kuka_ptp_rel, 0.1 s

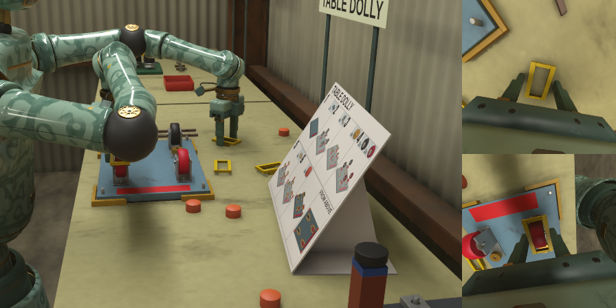R joints 98 31 -73 133 -134 131 144, 373 -98 81, 0 0 -100, -100 1 0, 42. L joints 114 21 -114 56 136 -92 16, 672 200 15, 0 0 -100, 69 72 0, 58. Torso joints 190. Base. Camera 394 -1287 495, 18 93 -33, 98 -19 2

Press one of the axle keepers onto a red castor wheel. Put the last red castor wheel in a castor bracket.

R: PTP_REL {A1 0.07, A2 -0.30, A3 -0.15, A4 -0.56, A5 0.23, A6 0.11, A7 -0.25}
R: GRIP(57.2)
L: PTP_REL {A1 0.06, A2 0.03, A3 0.01, A4 0.10, A5 0.07, A6 -0.07, A7 0.09}
L: GRIP(17.7)
